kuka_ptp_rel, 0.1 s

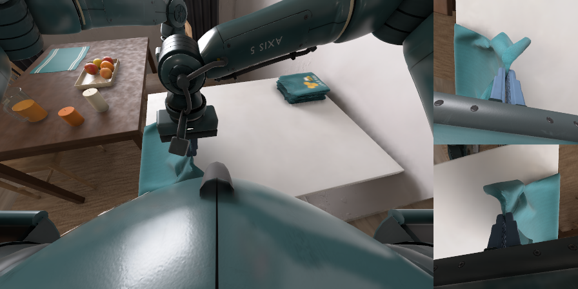R joints 111 6 -101 110 -72 70 -94, 308 65 971, -2 8 -100, -22 97 8, 3. L joints 109 14 -119 62 115 -83 54, 573 130 972, -2 9 -100, 22 -97 -9, 5. Torso joints 367. Base. Head 0 54. Camera 102 0 1285, 58 0 -81, 0 -100 0

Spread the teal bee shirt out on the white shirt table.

R: PTP_REL {A1 -0.03, A2 0.34, A3 -0.03, A4 0.24, A5 -0.06, A6 -0.09, A7 -0.09}
R: GRIP(0.0)
L: PTP_REL {A1 -0.07, A2 -0.32, A3 0.00, A4 -0.31, A5 0.02, A6 -0.13, A7 0.02}
L: GRIP(6.6)
SET_base({forward 1.1, left -5.0, turn_left 0.01})
